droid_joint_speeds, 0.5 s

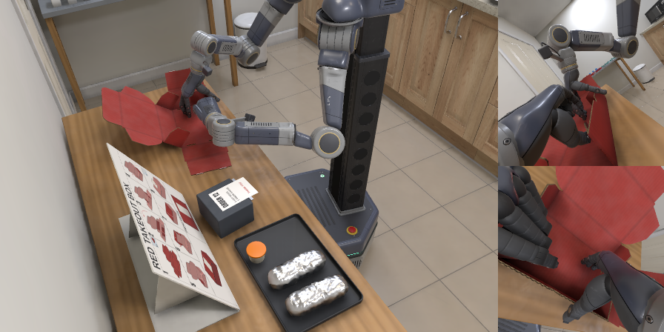R joints 8 40 -45 91 18 -104 39, 471 -40 37, -33 -1 -94, 94 2 -33, 96, tips 15 -13 123, 21 105 125, 4 107 125, -12 106 122, -28 105 102. L joints 57 36 -72 83 108 -69 -80, 462 61 67, 9 -64 -77, -11 76 -64, 35, tips 13 -13 124, 15 -81 125, 6 -44 74, -10 -40 66, -21 -39 59. Torso joints 586. Base. Camera 558 1266 916, -13 -73 -67, -97 24 -6

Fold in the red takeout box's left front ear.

[0.00, 0.00, 0.00, 0.00, 0.00, 0.00, 0.00, 0.00, 0.000, 0.000, 0.000, 0.000, 0.000, 0.000, 0.002, 0.000, 0.000, 0.000, 0.000, 0.000, 0.000, 0.000, 0.000, 0.05, -0.06, -0.04, 0.08, -0.06, 0.02, 0.04, 0.66, 0.002, -0.001, 0.000, 0.000, 0.000, 0.000, 0.000, 0.000, 0.000, 0.000, 0.000, 0.000, 0.000, 0.000, 0.000, 0.000, 0.000, 0.000, 0.000]
